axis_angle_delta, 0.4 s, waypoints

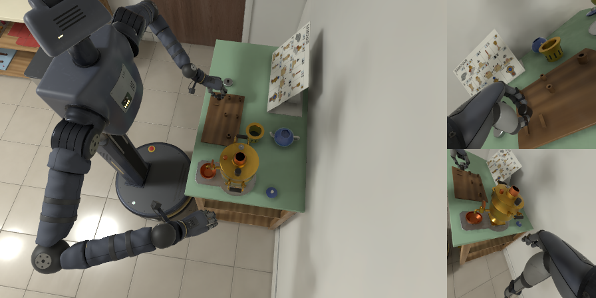R 428 -340 268, 0 0 -100, 73 68 0, 96, tips 15 -12 123, 21 106 124, 4 106 125, -13 107 122, -28 104 102. L 367 355 69, 21 2 -98, -97 -10 -21, 19, tips 15 -30 124, 24 -65 125, 7 -64 125, -10 -40 61, -21 -40 55. Base. Camera 542 -484 1313, -7 40 -92, 98 19 1

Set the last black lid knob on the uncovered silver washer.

right position: 0.0 0.0 0.0; thumb: 0.0 0.0 0.0; index: 0.0 0.0 0.0; ring: 0.0 0.0 0.0
left position: 3.3 -6.8 8.7; rotation: -0.01 -0.01 -1.00 20.6; gripper: 0.4; thumb: 0.2 -1.8 -0.6; index: -0.2 1.0 -0.3; middle: -0.1 0.9 -0.4; ring: 0.0 -0.1 -0.4; little: 0.0 0.0 -0.3
base: 0.0 0.0 0.0
